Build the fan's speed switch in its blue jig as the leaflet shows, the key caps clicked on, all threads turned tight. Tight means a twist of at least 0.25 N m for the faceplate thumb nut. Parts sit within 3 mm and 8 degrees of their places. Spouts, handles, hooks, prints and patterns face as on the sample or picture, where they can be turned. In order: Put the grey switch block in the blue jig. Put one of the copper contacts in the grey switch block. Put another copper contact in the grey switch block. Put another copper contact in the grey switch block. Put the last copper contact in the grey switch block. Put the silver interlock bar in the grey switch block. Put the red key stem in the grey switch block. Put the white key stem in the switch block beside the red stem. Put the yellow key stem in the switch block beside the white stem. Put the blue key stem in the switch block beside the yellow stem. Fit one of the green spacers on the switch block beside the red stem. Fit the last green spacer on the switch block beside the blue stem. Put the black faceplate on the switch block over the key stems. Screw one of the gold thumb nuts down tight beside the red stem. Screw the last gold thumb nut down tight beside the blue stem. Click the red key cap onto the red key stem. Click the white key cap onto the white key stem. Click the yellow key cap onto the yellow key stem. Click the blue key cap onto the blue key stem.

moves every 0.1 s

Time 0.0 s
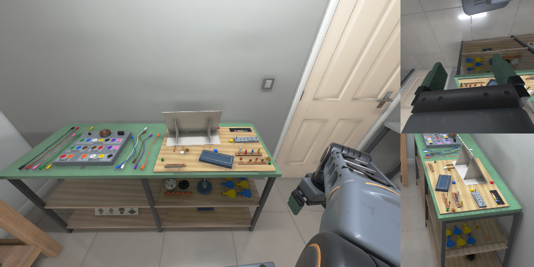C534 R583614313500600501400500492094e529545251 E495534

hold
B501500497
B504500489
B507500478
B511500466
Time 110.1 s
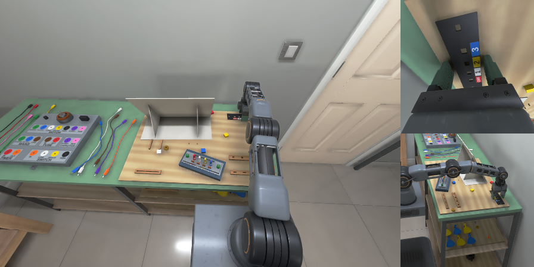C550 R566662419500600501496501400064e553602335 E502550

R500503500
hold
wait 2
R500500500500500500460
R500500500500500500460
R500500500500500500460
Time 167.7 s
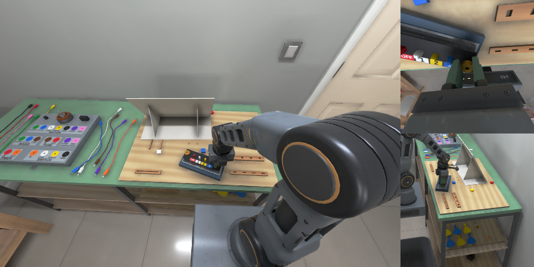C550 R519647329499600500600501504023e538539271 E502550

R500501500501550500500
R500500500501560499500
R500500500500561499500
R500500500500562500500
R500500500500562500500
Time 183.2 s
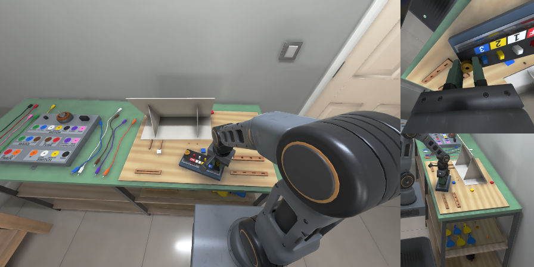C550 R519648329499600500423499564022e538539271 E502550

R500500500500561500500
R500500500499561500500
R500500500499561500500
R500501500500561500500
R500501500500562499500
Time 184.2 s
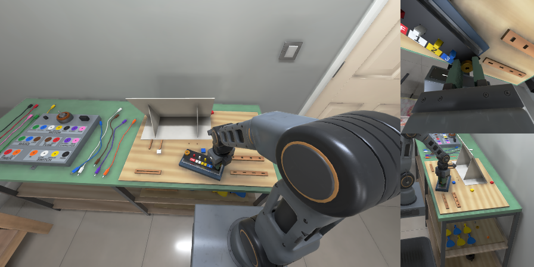C550 R519648329499600500585500553022e538539271 E502550

hold
hold
hold
hold
R500496500500475500500
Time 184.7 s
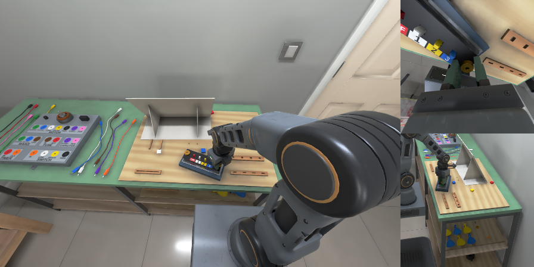C550 R519648329499600501585500553028e538539271 E502550

R500492500500450500500
R500493500500439501500
R501497500500439501500
R501499500500439500500
R500500500500439500500
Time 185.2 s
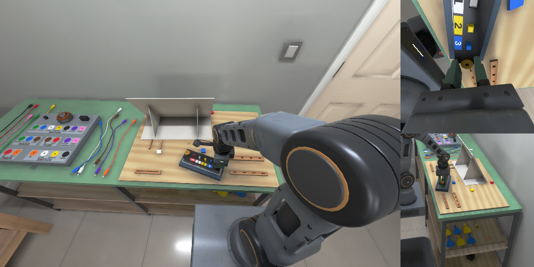C550 R520645329499600500500500600028e539538269 E502550

R500500500500438500500
R500500500500438500500
R500500500500439500500
R500500500500439501500
R500500500500439501500
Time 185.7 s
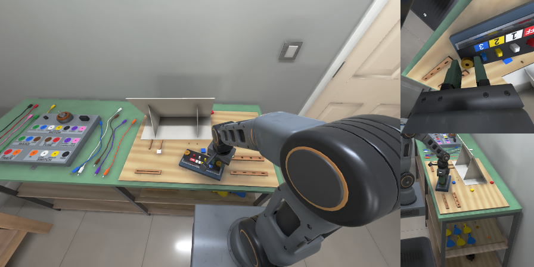C550 R520645329499600500410499544028e539538269 E502550

R500500500500439500500
R500500500500439500500
R500500500500438500500
R500500500500439500500
R500500500500439500500
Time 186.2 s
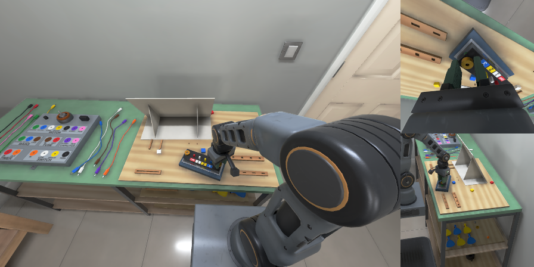C550 R519645329500600500421500439028e539539269 E502550

R500500500500438500500
R500500500500438501500
R500500500500439501500
R500500500500439500500
R500500500500439500500
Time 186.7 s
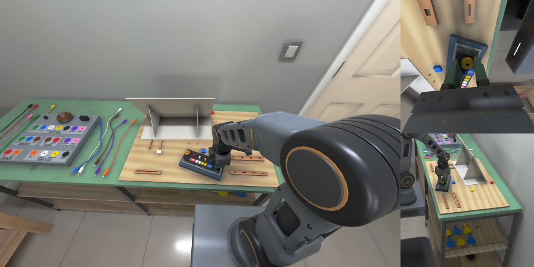C550 R519645329499600500521500402028e539539269 E502550

R500500500500439500500
R501500500500439501500
R500501500500438501500
R500505500500438500500
R500508500501443500472
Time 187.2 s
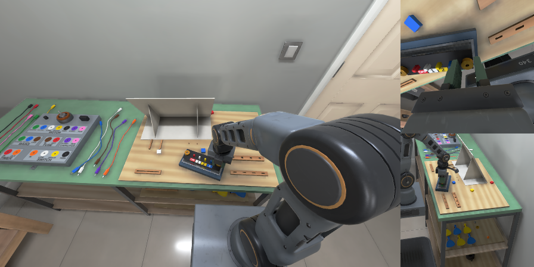C550 R519646329499600500597501476028e538539270 E502550

R500506500500464500500
R500502500500486500500
hold
hold
hold
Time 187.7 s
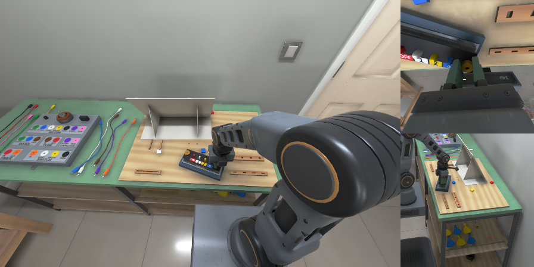C550 R519648329500600500600500508022e538539271 E502550

R500501500500525500500
R500501500500550500500
R500501500500561500500
R500501500500562500500
R500501500500562500500
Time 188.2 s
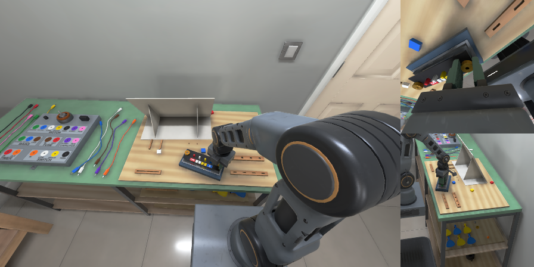C550 R519648329499600500568501427022e538539271 E502550

R500501500500562500500
R500501500500562499500
R500501500500562499500
R500501500500562499500
R500501500500562500500
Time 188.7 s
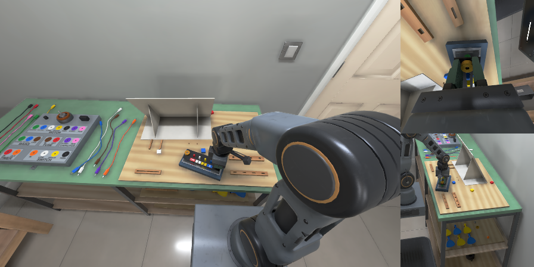C550 R519648329499600501465501406022e538539271 E502550

R500501500500562500500
R500501500499562500500
R500501500499562500500
R500501500500562500500
R500501500500562499500
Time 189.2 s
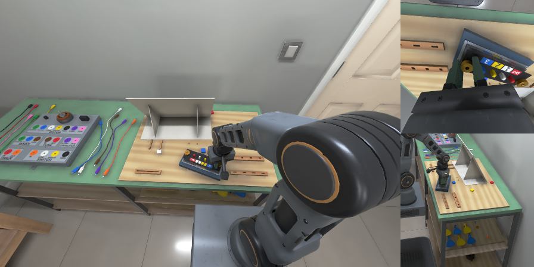C550 R520648329499600501402499480022e538539271 E502550

R500501500499561500500
R500501500499561500500
R500501500499562500500
R500501500500562500500
R500501500500561499500
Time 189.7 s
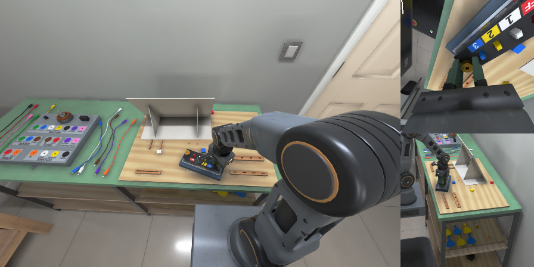C550 R520648329499600501448499586022e538539271 E502550

R500501500499561500500
R500501500499561500500
R500501500500561500500
R500501500500562499500
R500501500499562500500
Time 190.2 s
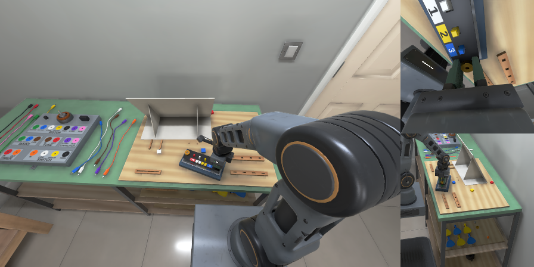C550 R519648329499600501554500584022e538539271 E502550

R500501500499557500510
R500501500500537500506
hold
hold
hold
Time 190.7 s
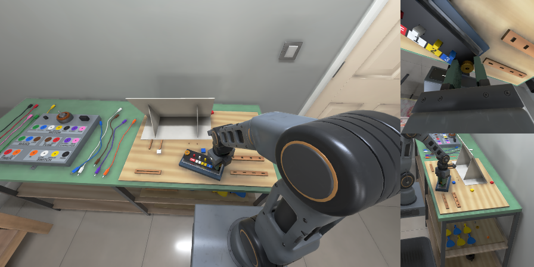C550 R519648329499600501585500553028e538539271 E502550

hold
R500494500500475500500
R500490500500451500500
R500492499500440500500
R500497500500439500500
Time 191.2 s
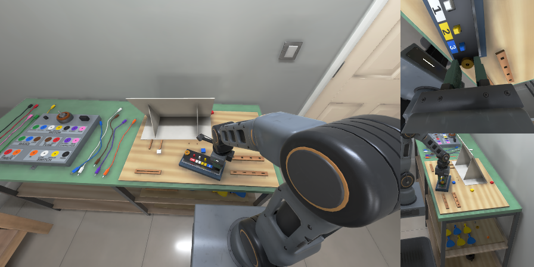C550 R519645329499600501533500595028e539539269 E502550

R500499500500438500500
R500500500500438500500
R500500500499438500500
R500500500499439500500
R501500500500439501500
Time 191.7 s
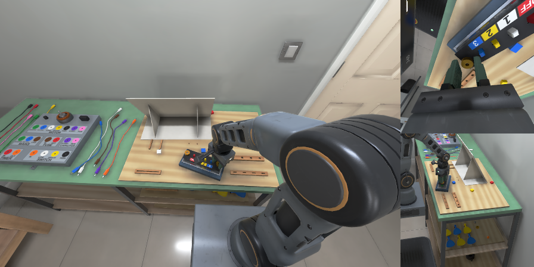C550 R519645329500600500429500571028e539539269 E502550

R501500500500439501500
R500500500500439500500
R499500500500439500500
R500500500500439501500
R501500500500439501500
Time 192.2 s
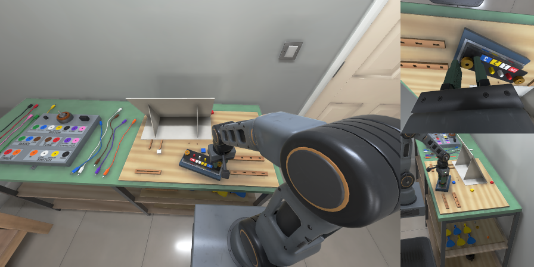C550 R520645329499600500405499468028e539538269 E502550

R500500500500438500500
R500500500500438500500
R500500500500438500500
R500500500500439500500
R500500500500439500500
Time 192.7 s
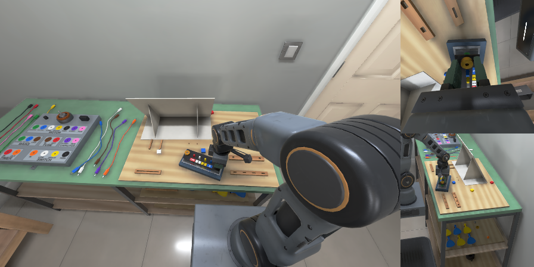C550 R519645329500600500487500401028e539538269 E502550

R500500500500438501500
R500500500500439501500
R500500500500439501500
R500500500500439500500
R500501500501439500500
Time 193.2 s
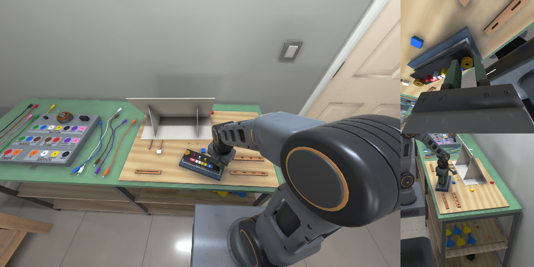C550 R519645329500600500583500445028e539539269 E502550

R500505500501439501500
R500509500500442501472
R500507500500463500500
R500503500500486500500
hold
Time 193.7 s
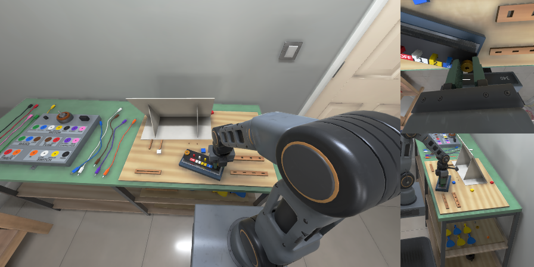C550 R519648329499600500600501508023e538539271 E502550

hold
hold
hold
hold
R501500500500523500500
